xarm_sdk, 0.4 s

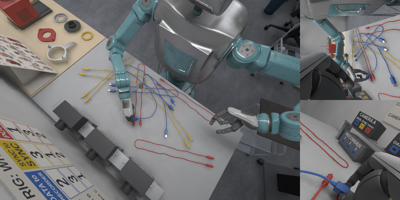R 547 1 28, 11 31 -94, 75 60 29, 2, tips 15 35 124, 17 59 126, 7 45 63. L 395 328 252, 65 -24 -72, 35 94 0, 13, tips 15 -27 124, 15 -67 125, 6 -44 74. Base. Camera 659 174 809, -31 -20 -93, -62 78 4
right.set_servo_cartesian([547.2, 0.8, 28.1, 163.2, -9.6, 131.5])
right.set_gripper_position(14)
right.move_thumb(15.2, 35.0, 124.4)
right.move_index(16.5, 58.6, 125.7)
right.move_middle(6.6, 44.7, 62.9)
left.set_servo_cartesian([395.0, 327.7, 251.8, -179.9, 43.9, 159.8])
left.set_gripper_position(117)
left.move_thumb(14.9, -26.8, 124.1)
left.move_index(15.4, -66.5, 125.5)
left.move_middle(6.3, -43.6, 74.0)
base.move(0.0, 0.0, 0.0)

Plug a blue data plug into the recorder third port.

right.set_servo_cartesian([547.4, 1.2, 55.0, 163.2, -9.6, 131.5])
right.set_gripper_position(0)
right.move_thumb(18.2, 59.2, 114.7)
right.move_index(21.0, 33.6, 114.7)
right.move_middle(6.6, 44.8, 62.6)
left.set_servo_cartesian([395.0, 327.7, 251.9, -179.9, 43.9, 159.8])
left.move_thumb(15.3, -26.9, 124.1)
left.move_index(15.2, -66.4, 125.5)
